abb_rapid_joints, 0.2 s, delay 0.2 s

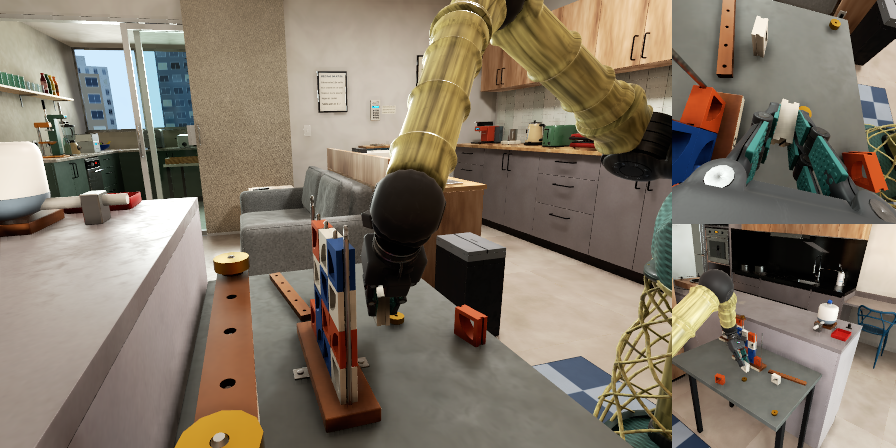R joints 128 15 19 90 -56 -80 -24, 762 -330 79, -30 -54 -79, -87 50 -1, 22. Torso joints 497. Base. Camera 1145 106 350, -54 -80 -24, -82 57 -3
MoveAbsJ [127.6,15.4,19.2,89.5,-55.9,-79.8,-24.2], vmax, fine, tool0;
g_MoveTo 21.7;
Set_torso [497.1];
Set_base [0.0,0.0,0.0];

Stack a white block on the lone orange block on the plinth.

MoveAbsJ [133.6,21.8,19.3,86.5,-37.6,-81.5,-3.4], vmax, fine, tool0;
g_MoveTo 12.9;
